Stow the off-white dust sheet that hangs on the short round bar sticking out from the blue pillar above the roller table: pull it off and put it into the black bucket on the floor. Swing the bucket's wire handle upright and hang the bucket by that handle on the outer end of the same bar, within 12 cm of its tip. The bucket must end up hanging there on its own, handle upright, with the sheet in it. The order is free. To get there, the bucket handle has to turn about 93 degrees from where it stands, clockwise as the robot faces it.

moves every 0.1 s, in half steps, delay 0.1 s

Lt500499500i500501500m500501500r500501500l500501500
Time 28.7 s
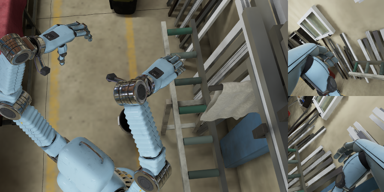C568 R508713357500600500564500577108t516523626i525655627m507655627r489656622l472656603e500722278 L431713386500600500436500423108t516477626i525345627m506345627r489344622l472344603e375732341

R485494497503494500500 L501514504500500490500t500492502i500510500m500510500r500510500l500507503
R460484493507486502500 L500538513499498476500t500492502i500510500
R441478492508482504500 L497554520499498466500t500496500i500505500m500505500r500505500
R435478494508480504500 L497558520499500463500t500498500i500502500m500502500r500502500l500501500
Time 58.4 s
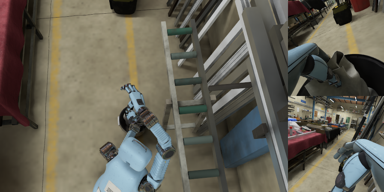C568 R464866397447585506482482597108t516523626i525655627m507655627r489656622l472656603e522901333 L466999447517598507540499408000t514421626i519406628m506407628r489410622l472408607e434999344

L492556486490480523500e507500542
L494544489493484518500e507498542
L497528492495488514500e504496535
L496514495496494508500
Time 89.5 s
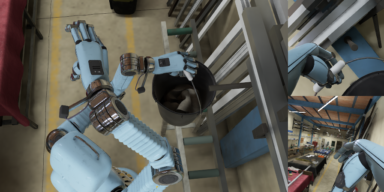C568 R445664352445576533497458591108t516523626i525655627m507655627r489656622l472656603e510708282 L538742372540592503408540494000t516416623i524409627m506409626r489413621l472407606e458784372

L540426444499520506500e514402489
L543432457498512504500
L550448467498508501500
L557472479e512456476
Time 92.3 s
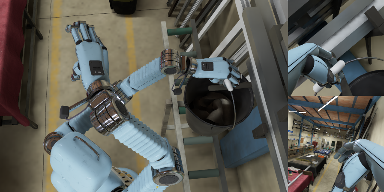C568 R445664352445576533497458591108t516523626i525655627m507655627r489656622l472656603e510708282 L569732358536593498407536506000t516416623i524409627m506409626r489413621l472407606e466757360

L495512496
L495508496
hold
hold
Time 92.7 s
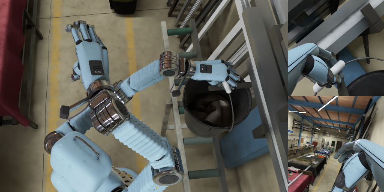C568 R445664352445576533497458591108t516523626i525655627m507655627r489656622l472656603e510708282 L568734358536593498407536506000t516416623i524409627m506409626r489413621l472407606e466760361

Lt501489495
hold
L497498500t501492496i498508497m500502499l501501500
L497498500500498500500t500497499i499503499m500501500l500501500
Lt500500501i500499500m500499500r500499500l500499500
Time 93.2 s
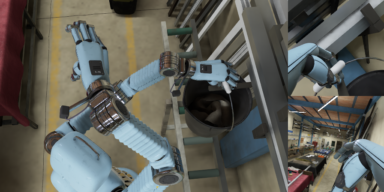C568 R445664352445576533497458591108t516523626i525655627m507655627r489656622l472656603e510708282 L568734358536593498407536506000t516416624i524409627m506409626r489413621l472407606e466760361

Lt500503500i500497500m500497500r500496500l500497500
Lt500503500i500495500m500495500r500494500l500496500
Lt500514502i501481500m500484501r500478501l500478500
Lt501520501i501479500m500485501r500478501l500481501
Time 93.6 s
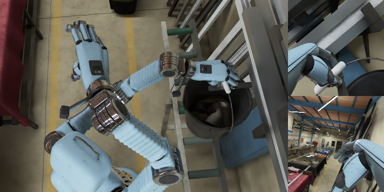C568 R445664352445576533497458591108t516523626i525655627m507655627r489656622l472656603e510708282 L568734358536593498407536505001t516422625i524404628m507405626r489407622l472403606e466760361

L497494500i500476498m500487501r500483501
L498496501t502510499i499487498m500489499r500490500l501493499
L500496500i499499500m500493500r500496499
L500494500t501503500i500506501r500498499
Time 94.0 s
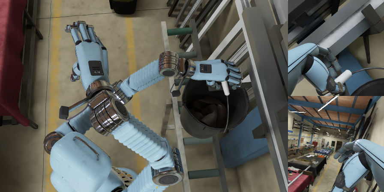C568 R445664352445576534497458591108t516523626i525655627m507655627r489656622l472656603e510708282 L568733358536593498407536505041t518439626i525378626m507386627r489385623l472384607e466758360

L500488500t498501502
L497480500t498498502
L488464497t498495498i500501500
L475454497500500497500
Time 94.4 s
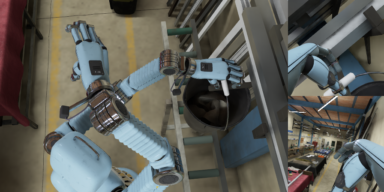C568 R445664352445576533497458591108t516523626i525655627m507655627r489656622l472656603e510708282 L568730358536593498407536505040t516441629i525384627m507384627r489384622l473382606e466754359

L444466495498500491500
L412484494499500486500
L394496496499500483500
L387500494498500484500
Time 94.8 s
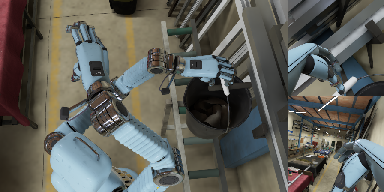C568 R445664352445576534497458591108t516523626i525655627m507655627r489656622l472656603e510708282 L554723357544590498410544505036t516437627i525385627m507384627r489384622l473382606e460764369

L389500490498502484500
L400500488499502486500
L438500492
hold
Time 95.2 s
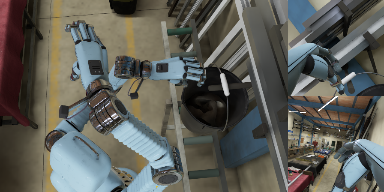C568 R445664352445576533496458591108t516523626i525655627m507655627r489656622l472656603e510708282 L531723355555583498417555504036t516437627i525385627m507384627r489384622l473382606e452775377

hold
hold
hold
hold
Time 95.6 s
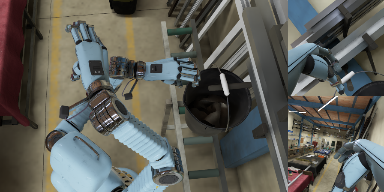C568 R445664352445576533497458591108t516523626i525655627m507655627r489656622l472656603e510708282 L531723355554584497416554505036t516437627i525385627m507384627r489384622l473382606e452774377

hold
hold
hold
hold
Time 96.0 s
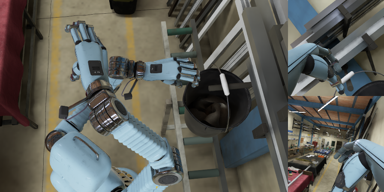C568 R445664352445576534497458591108t516523626i525655627m507655627r489656622l472656603e510708282 L530723355554584497416554505036t516437627i525385627m507384627r489384622l473382606e452774377

L499500498
hold
hold
hold
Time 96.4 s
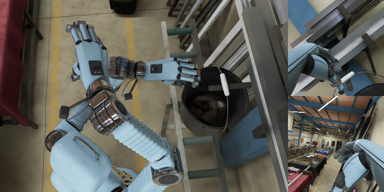C568 R445664352445576534497458591108t516523626i525655627m507655627r489656622l472656603e510708282 L530723355554584497416554505036t516437627i525385627m507384627r489384622l473382606e452774377

hold
hold
hold
hold
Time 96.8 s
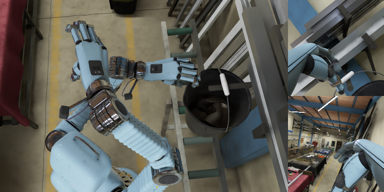C568 R445664352445576533497458591108t516523626i525655627m507655627r489656622l472656603e510708282 L531723355554584497416554505036t516437627i525385627m507384627r489384622l473382606e452774377

hold
hold
hold
hold
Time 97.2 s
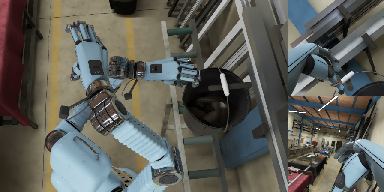C568 R445664352445576533497458591108t516523626i525655627m507655627r489656622l472656603e510708282 L530723355554584497416554505036t516437627i525385627m507384627r489384622l473382606e452774377

hold
hold
hold
hold
